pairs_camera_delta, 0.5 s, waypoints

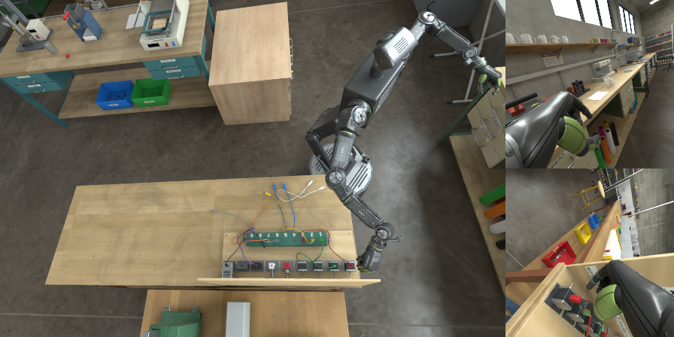R 491 439 1244, -37 41 83, 0 90 -44, 12, tips 15 27 125, 15 66 125, 6 44 74, -10 41 66, -22 39 59. L 1226 -397 1411, 16 89 42, -61 -24 75, 20, tips 15 -22 124, 15 -71 126, 7 -43 74, -10 -40 66, -21 -39 60. Base. Camera 1492, -15 -43 -89

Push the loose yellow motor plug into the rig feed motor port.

R: position x=+40 y=-51 z=-34 rotation rx=-4.8 ry=+4.7 rz=-11.3 grip=+1 thumb thumb_x=+0 thumb_y=+0 thumb_z=+0 index index_x=+0 index_y=+0 index_z=+0 middle middle_x=+0 middle_y=+0 middle_z=+0 ring ring_x=+0 ring_y=+0 ring_z=+0 little little_x=+1 little_y=+0 little_z=+1 | L: position x=-1 y=-1 z=+0 rotation rx=-0.1 ry=+0.0 rz=+0.0 grip=+1 thumb thumb_x=+0 thumb_y=-1 thumb_z=+0 index index_x=+0 index_y=+0 index_z=+0 middle middle_x=+0 middle_y=+0 middle_z=-1 ring ring_x=+0 ring_y=+0 ring_z=+0 little little_x=+0 little_y=+0 little_z=+0 | base forward=+0 left=+0 turn_left=+0.0
